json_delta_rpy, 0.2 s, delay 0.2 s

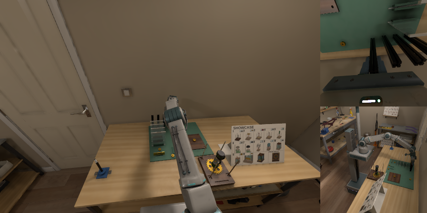R 810 -19 163, 28 1 -96, -2 100 1, 20. Base. Camera 14 142 810, 83 -7 -55, -9 -100 0

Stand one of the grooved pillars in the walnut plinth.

{"arm": {"position": {"x": -40.2, "y": -21.4, "z": 25.8}, "grip": 0.08}}
